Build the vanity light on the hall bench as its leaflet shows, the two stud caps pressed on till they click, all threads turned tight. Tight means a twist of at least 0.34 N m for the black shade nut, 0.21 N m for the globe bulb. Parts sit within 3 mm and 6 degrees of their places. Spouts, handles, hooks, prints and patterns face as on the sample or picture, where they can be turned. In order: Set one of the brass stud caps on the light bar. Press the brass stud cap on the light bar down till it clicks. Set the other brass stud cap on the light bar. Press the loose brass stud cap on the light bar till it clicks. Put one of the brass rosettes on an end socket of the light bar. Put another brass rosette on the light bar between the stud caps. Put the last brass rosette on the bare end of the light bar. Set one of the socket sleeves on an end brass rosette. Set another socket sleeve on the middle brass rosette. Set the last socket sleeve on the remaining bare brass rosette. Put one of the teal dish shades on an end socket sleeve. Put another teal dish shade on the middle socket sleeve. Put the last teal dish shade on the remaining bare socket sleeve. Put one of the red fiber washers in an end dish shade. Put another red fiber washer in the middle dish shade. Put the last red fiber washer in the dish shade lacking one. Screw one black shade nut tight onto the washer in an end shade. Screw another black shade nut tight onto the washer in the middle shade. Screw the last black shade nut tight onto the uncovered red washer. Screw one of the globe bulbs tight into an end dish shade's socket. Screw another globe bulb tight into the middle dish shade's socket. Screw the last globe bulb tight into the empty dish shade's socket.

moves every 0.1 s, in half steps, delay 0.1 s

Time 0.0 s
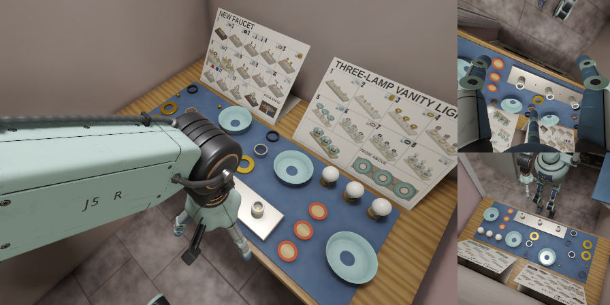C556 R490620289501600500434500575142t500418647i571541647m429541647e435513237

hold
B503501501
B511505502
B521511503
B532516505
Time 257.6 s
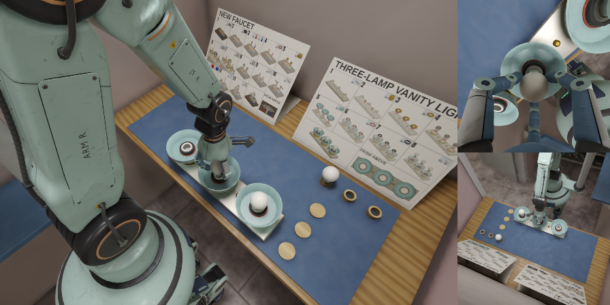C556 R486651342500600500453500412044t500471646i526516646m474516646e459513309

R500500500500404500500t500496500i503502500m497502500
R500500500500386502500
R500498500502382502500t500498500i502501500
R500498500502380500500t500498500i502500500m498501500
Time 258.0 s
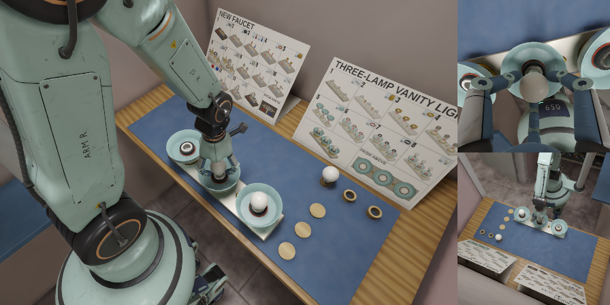C556 R486651342500600500528500404051t500467646i528517646m471517646e459513309

R500498500502380500500
R498500500500380500500t500499501
R500500500500380500500t500499501
R500500500500382502500i501500500
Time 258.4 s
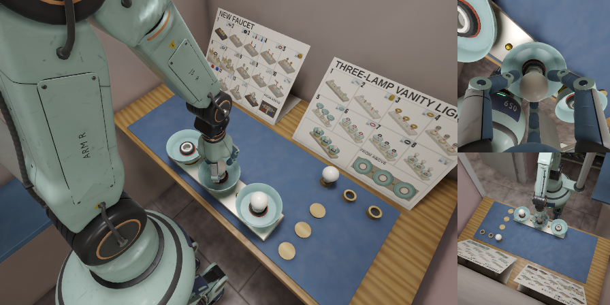C556 R486651342500600500593500462054t500465647i530517646m470518646e459513309

R500500498502384502500
R500500500502382500500
R500500500502382500500
R500500500500382500500
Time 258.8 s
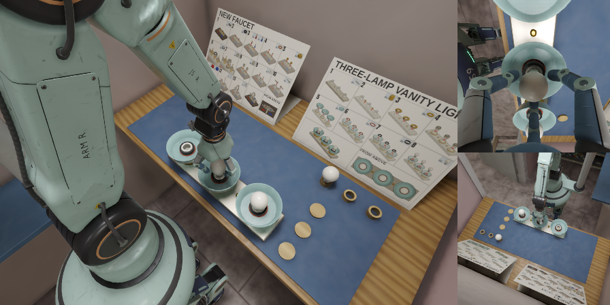C556 R486651342500600501588500548054t500465647i530517646m470518646e459513309

R500500500500384500500
R500500500500382500500
R500500500500382500500
R500500500500380502500
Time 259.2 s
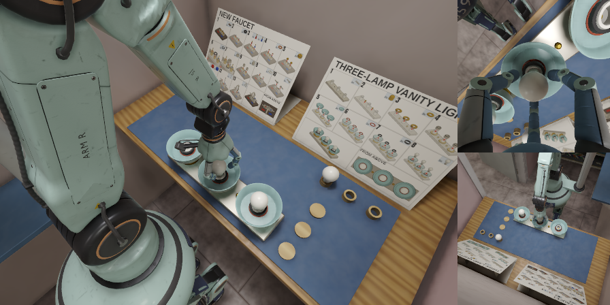C556 R486651342500600500519500598054t500465647i530517646m470518646e459513309

R500500500500382502500
R500500500502382500500
R500500500502380500500
R500500500500382500500
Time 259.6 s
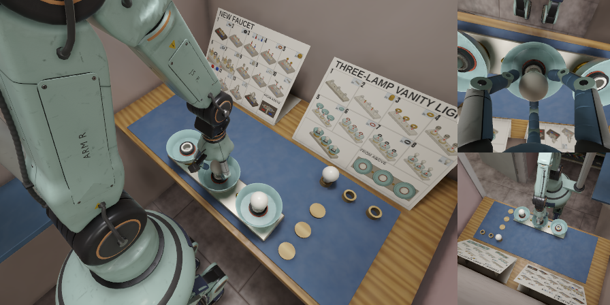C556 R486651342500600500436500577054t500465647i530517646m470518646e459513309

R500500500500384500500
R500500500502382500500
R500500500502390500500
R500500500500430500500
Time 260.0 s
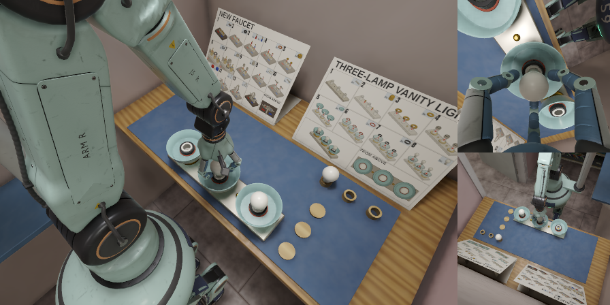C556 R486651342500600500400500503054t500465647i530517646m470518646e459513309

R500500500500474500500
hold
hold
R500500500500504500500t500506500i496498501m503497501
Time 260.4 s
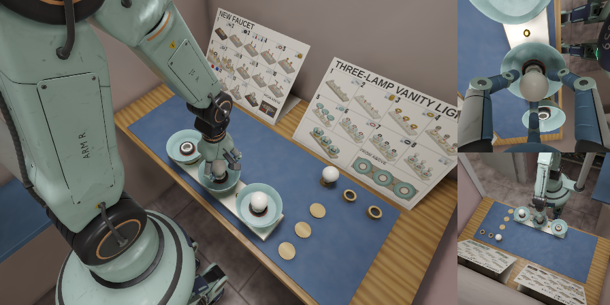C556 R486651342500600500400500491054t500465647i530517646m470518646e459513309

R500500500500508500500
R500500500500512500500t500506500i496498500m504497500
R500500500500522500500t500506500i495497500m505497500
R500500500500558500500t500501500i495497500m505497500
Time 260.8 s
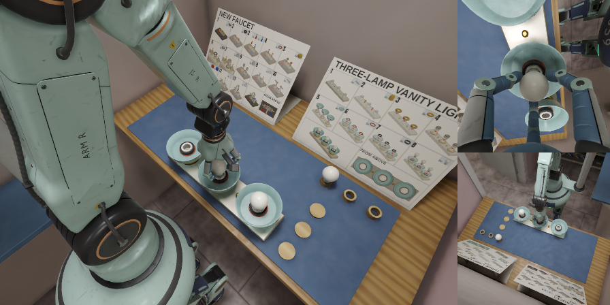C556 R486651342500600500400500501045t500471647i527515647m473515647e459513309

R500500500498594500500t500502499i498500499m501499499
R498502500498612500500t500507497i492497497m506496497
R500502500498616500500t500512496i487494495m512493495
R500500500500618500500t500515495i484492494m515491494
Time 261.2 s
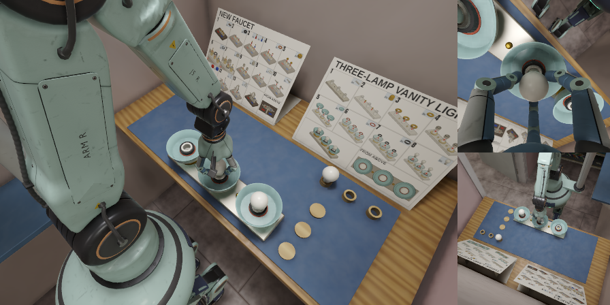C556 R486651342500600500429500571042t500471647i526514647m475514646e459513309

R500500500500618500500t500514495m515491494
R498498500498618500500t500513495
R498498500498616500500i485491494
R500498500500616498500
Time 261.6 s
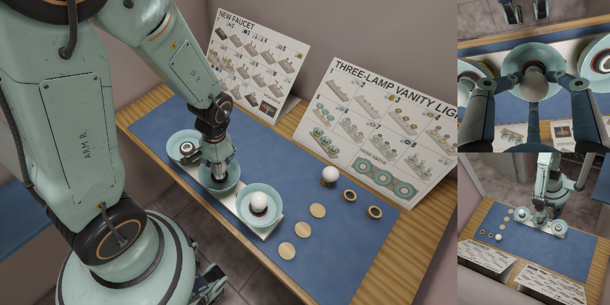C556 R486652341500600500509500600041t500472647i525514646m475514646e459513309

R500498500500618498500
R500498502500618500500
R500498502500618500500
R500498500498618500500
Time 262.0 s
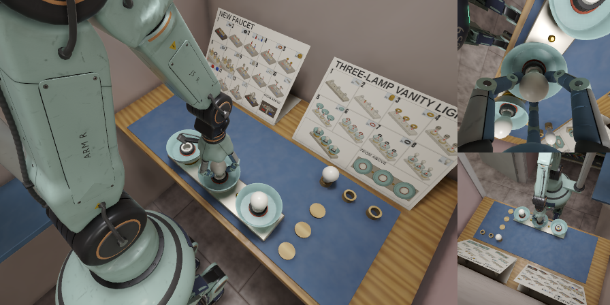C556 R486652341500600500582500558041t500472647i525514646m475514646e459513309

R500498500498620500500
R500498502500618500500
R500498500500618500500
R500498500498618500500
